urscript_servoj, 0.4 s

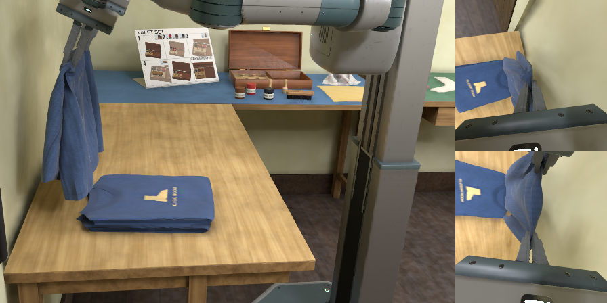R joints 90 13 -78 78 65 -92 -23, 774 -15 430, 41 -3 -91, 91 -6 41, 7. L joints 92 27 -84 81 73 -82 -39, 794 152 407, 38 -3 -92, 92 -6 38, 8. Torso joints 879. Base. Camera 604 1444 710, -15 -92 -37, -99 14 5
servoj([1.5776, 0.2231, -1.3668, 1.3700, 1.1410, -1.6059, -0.4098]) # right
rq_move(242) # right
servoj([1.6054, 0.4683, -1.4726, 1.4133, 1.2758, -1.4380, -0.6827]) # left
rq_move(240) # left
set_torso([0.879])
set_base([0.000, 0.000, 0.0000])

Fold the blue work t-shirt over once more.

servoj([1.5772, 0.2258, -1.3655, 1.3716, 1.1421, -1.6055, -0.4103]) # right
rq_move(245) # right
servoj([1.6073, 0.4611, -1.4735, 1.4049, 1.2792, -1.4447, -0.6862]) # left
rq_move(242) # left
set_base([-0.001, -0.078, 0.0032])
